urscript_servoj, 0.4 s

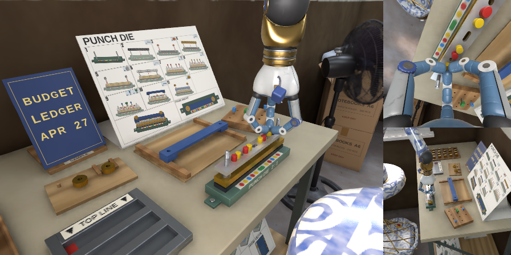R joints -7 25 -36 126 24 36 -48, 386 -150 876, -1 -1 -100, 100 3 -1, 5, tips 0 -11 132, 10 5 132, -8 5 133. Torso joints 518. Base. Camera 158 301 1126, 65 -61 -44, -69 -72 -2
servoj([-0.1287, 0.4397, -0.6339, 2.2026, 0.4236, 0.6255, -0.8369])
rq_move(246)
set_thumb([0.000, -0.011, 0.132])
set_index([0.010, 0.005, 0.132])
set_middle([-0.008, 0.005, 0.133])
set_torso([0.518])
set_base([0.000, 0.000, 0.0000])

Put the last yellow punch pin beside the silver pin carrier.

servoj([-0.1516, 0.4183, -0.6654, 2.1851, 0.3982, 0.6657, -0.7839])
rq_move(223)
set_thumb([0.000, -0.018, 0.132])
set_index([0.017, 0.010, 0.132])
set_middle([-0.016, 0.010, 0.133])
